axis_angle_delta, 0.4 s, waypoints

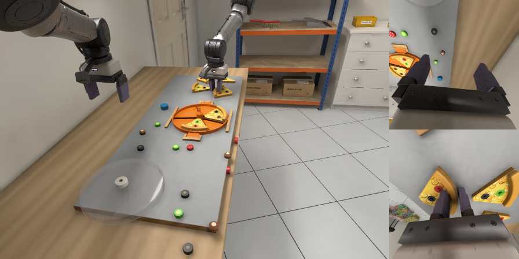R 148 -212 42, 0 0 -100, 99 -13 0, 23. L 375 230 198, 0 0 -100, 100 -3 0, 94. Base. Camera -70 800 495, 26 -80 -54, -96 -27 -6

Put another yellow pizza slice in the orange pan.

right position: 0.0 0.0 0.0; rotation: -0.09 0.04 0.99 0.3; gripper: 0.7
left position: 0.0 0.0 0.0
base: 0.0 0.0 0.0
